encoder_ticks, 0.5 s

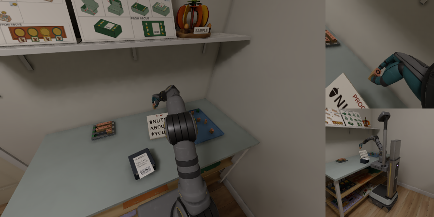R joints -4 30 -26 79 61 43 -56, 637 -45 211, 17 20 -96, 97 16 21, 11, tips 13 22 104, 13 54 105, 5 38 53. Torso joints 470. Base. Camera 21 128 675, 74 -28 -62, -36 -93 0
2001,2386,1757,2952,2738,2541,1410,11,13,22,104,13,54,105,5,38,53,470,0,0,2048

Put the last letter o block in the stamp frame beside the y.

1770,2417,1744,2973,2625,2346,1668,0,14,32,102,14,45,102,5,37,53,470,0,0,2048
